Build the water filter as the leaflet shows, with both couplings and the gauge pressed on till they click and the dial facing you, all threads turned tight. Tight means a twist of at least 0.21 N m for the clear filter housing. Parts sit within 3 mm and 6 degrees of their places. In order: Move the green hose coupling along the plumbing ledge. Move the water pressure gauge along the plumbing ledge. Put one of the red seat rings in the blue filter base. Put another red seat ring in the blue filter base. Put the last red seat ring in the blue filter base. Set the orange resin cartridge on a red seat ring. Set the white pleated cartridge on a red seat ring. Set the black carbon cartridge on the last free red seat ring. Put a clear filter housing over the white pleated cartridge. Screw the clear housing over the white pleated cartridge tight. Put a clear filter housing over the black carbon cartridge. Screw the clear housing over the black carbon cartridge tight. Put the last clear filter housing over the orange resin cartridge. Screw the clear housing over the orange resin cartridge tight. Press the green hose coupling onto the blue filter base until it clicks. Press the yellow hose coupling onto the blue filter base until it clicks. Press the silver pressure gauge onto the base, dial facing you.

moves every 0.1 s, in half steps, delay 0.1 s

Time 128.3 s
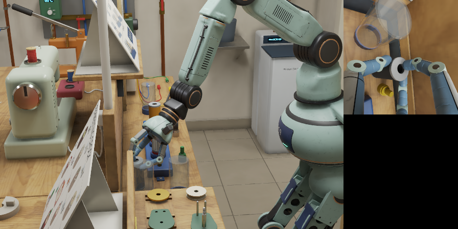C522 R471672582440564452421462547028t500472646i511506640m480517645e546557634

hold
Rm512481492
hold
R500496500m512480491
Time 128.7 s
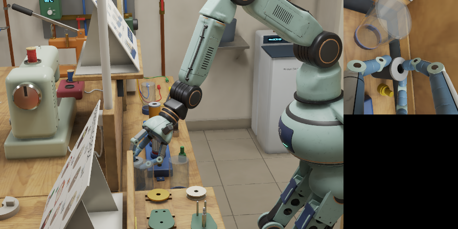C522 R471672582440564452421462547028t500472646i510506641m478516646e546557634

R500480500
R501458502
R504436507500504500500i500499499m513480491
R509424514500510500500
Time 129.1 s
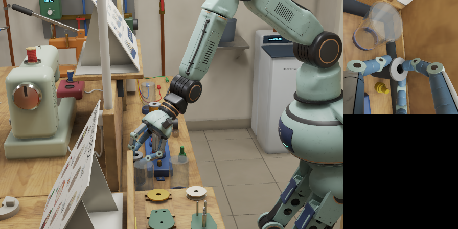C522 R471662584439564453422462549028t500472646i509506640m478515646e551551636

R518414529498514501500i501500500m512479491
R529412546498516501500
R534418561500518500500
R535428570500520500500i497498498m514481491
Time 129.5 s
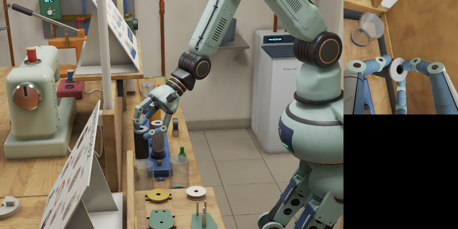C522 R478644594433563460429462558029t500472646i510506640m477515646e564537643

R535438577498522501500
R533444586498522501500i499500500m513480491
R529456591500520500500
R524466594500520500500
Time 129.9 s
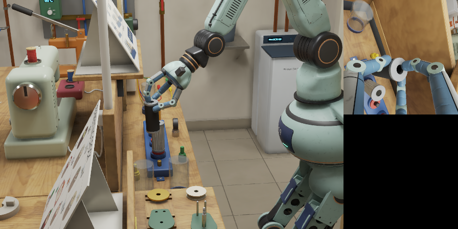C522 R484633611428562469437462568028t500472646i509506640m477515646e578526651

R518480600500520500500
R512496604500520500500
R503520598500520500500
R494542587500518500500
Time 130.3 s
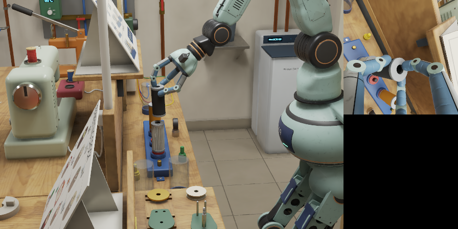C522 R486632632424562479448462577028t500472646i509506640m477515646e583524657

R490566570500516500500
R490582551500514500500
R493580530501510502500
R497566514
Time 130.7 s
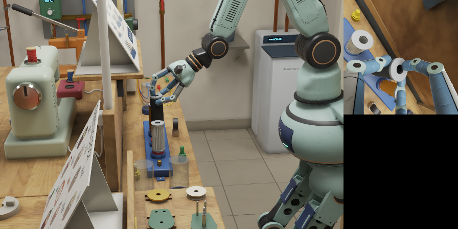C522 R484650644422562486456462581028t500472646i509506640m477515646e569531658

R500536504
R500512500500500500500
R500500500
hold
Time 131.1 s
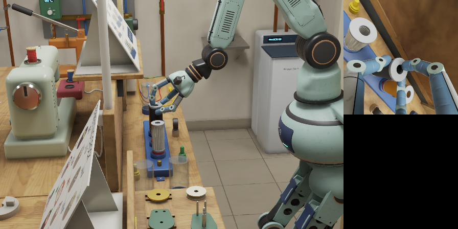C522 R484653645422561486456462581028t500472646i509506640m477515646e564534657

R500500500
R500504500499500503500
R501508502502500506500
R501510502
R500512500t500515495i500499500
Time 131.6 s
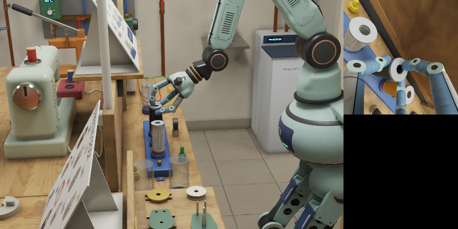C522 R484654645421560487457460581028t500472646i509506640m477515646e562535657

R500512500
R500510500i498498499m514481491
R500510500
R500512500
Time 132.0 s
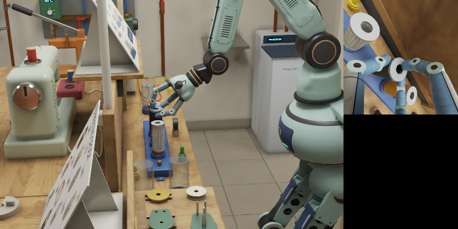C522 R484656645421559487457460581028t500471646i509505640m477514646e560537657

R500510500i501501500m513482491
R500510500
R500512500i501501501m512482492
R500512500i499499500m513483492
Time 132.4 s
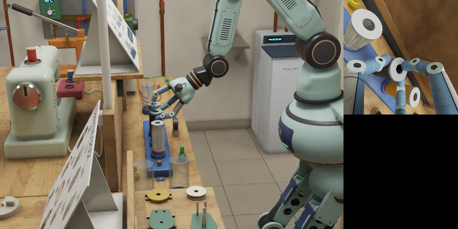C522 R484659645421559487457460581029t500471646i509505640m476514646e558539657

Rt500516494i498499499m514482491
hold
Ri500501500m512481492
hold
Rt500511496m511490495
Rt500504499i500499500m503495499
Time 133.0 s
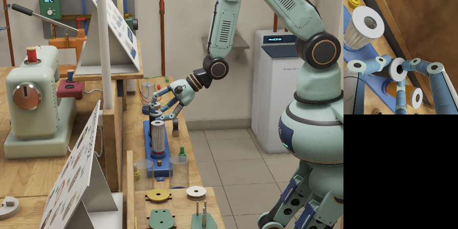C522 R484660645421559487457460581029t500472646i509506640m477515646e557539657

Rt500499500i501500500m499500500
Rt500496500i503501500m497500500
Rt500494500i505502501m496501500
Rt500487500i519511504m488505500
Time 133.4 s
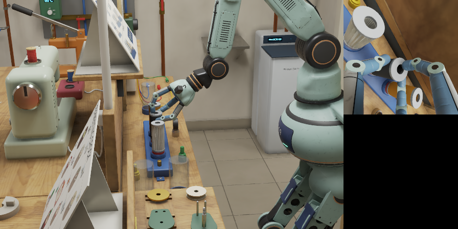C522 R484660645421559487457461581035t500468646i511507640m474516647e557539657

Rt500490500i520511505
Rt500495500i518510504m493503500
Ri510506503m498500500
Rt500501500i505503501
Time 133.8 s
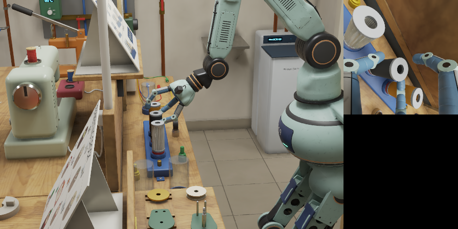C522 R484660645421559487457460581063t500459647i532518646m465520647e557539657

Rt500501500i503502501
hold
hold
R510480501
R520462502t500496500i504502500m497502500
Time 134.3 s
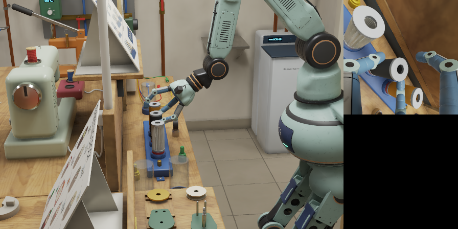C522 R485659645421559487457460581064t500460647i534520647m465520647e559538657

R523454495503494498500
R520458480510488494500t500497500
R512460455517478489500
R502466432522470486500
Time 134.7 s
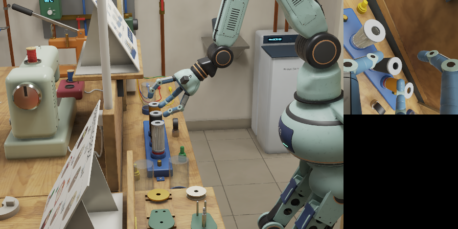C522 R489648638426565483445456571071t500456647i538521647m462522647e570530657

R492468417525462484500
R488472413528460480500
R486480421526462481500
R487488435521470484500
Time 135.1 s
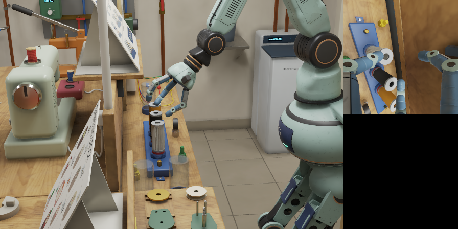C522 R487644623439576479425453547071t500456647i538522647m462522647e576527653

R485492443519472485500
R483494432523468483500
R484498418525460479500
R483502414525458477500
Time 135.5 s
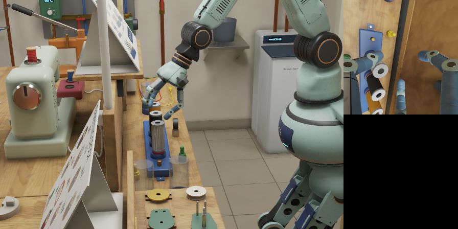C522 R484643606457588480410459513071t500456647i538522647m462522647e572530648

R482504416524458475500
R484508423523460476500
R486512426522462479500
R487516430520466480500
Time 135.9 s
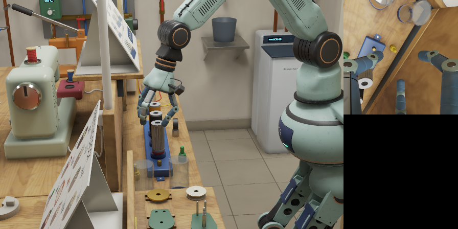C522 R482645591476596486405474483071t500456647i538522647m462522647e561540637

R486518433516468480500
R487520435514468481500
R488522436514470484500
R490524440511472488500
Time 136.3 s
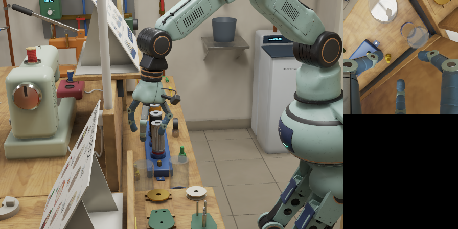C522 R479649577492600494410491458071t500456647i538522647m462522647e552555626

R492524443510476489500
R493522452506480491500
R494520461505484492500
R496512479
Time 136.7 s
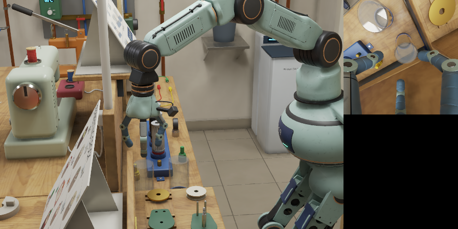C522 R478653566500600500417500444071t500456647i538522647m462522647e546571617

R500504493500498500500
hold
hold
R498516497
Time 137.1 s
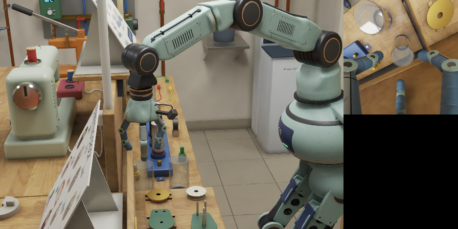C522 R478654565500600500418500443071t500456647i538522647m462522647e546572616

R497532492500498500500
R498538494
R501538497
R500532500
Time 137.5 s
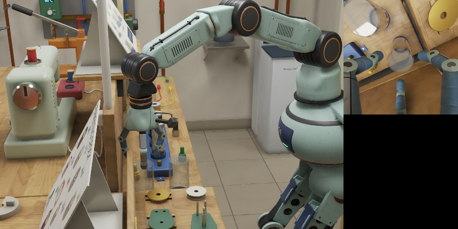C522 R478661564500600500418500443071t500456647i538522647m462522647e545576615

R500522500
R500512500
hold
hold
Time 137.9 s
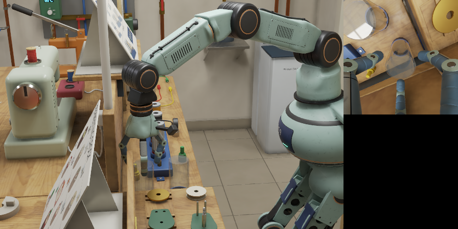C522 R478664564500600500418500443071t500456647i538522647m462522647e544577614

R500500500t500506500i495497500m505497500
Rt500512500i489494500m511494500
Rt500512500
Rt500503499i496498499m504498499
Rt500508497i490494496m511493496
